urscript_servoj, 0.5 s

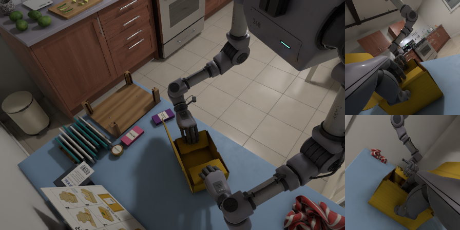R joints -14 5 90 71 -80 -100, 270 -95 57, 4 46 -89, 7 88 46, 33, tips 15 24 125, 23 72 126, 5 72 125, -13 71 121, -33 71 110. L joints -5 9 83 79 -91 -105, 290 115 80, -4 -56 -83, 8 82 -56, 30, tips 15 -24 124, 22 -69 125, 5 -68 125, -13 -70 121, -33 -71 109. Torso joints 736. Base. Camera 545 431 963, -21 -60 -78, -92 40 -6
servoj([-0.2386, 0.0823, 1.5763, 1.2342, -1.3940, -1.7505]) # right
rq_move(167) # right
set_thumb([0.015, 0.024, 0.125]) # right
set_index([0.023, 0.072, 0.126]) # right
set_middle([0.005, 0.072, 0.125]) # right
set_ring([-0.013, 0.071, 0.121]) # right
set_little([-0.033, 0.071, 0.110]) # right
servoj([-0.0933, 0.1564, 1.4423, 1.3859, -1.5930, -1.8275]) # left
rq_move(176) # left
set_thumb([0.015, -0.024, 0.124]) # left
set_index([0.022, -0.069, 0.125]) # left
set_middle([0.005, -0.068, 0.125]) # left
set_ring([-0.013, -0.070, 0.121]) # left
set_little([-0.033, -0.071, 0.109]) # left
set_torso([0.736])
set_base([0.000, 0.000, 0.0000])

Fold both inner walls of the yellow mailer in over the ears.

servoj([-0.2495, -0.0605, 1.6114, 0.8128, -1.3765, -1.6748]) # right
rq_move(192) # right
set_thumb([0.018, 0.053, 0.114]) # right
set_index([0.022, 0.055, 0.121]) # right
set_middle([0.005, 0.063, 0.122]) # right
set_ring([-0.013, 0.070, 0.121]) # right
set_little([-0.032, 0.067, 0.110]) # right
servoj([-0.0996, 0.1560, 1.4532, 1.3852, -1.5924, -1.8209]) # left
rq_move(182) # left
set_thumb([0.015, -0.026, 0.124]) # left
set_torso([0.735])
set_base([0.000, 0.000, -0.0001])
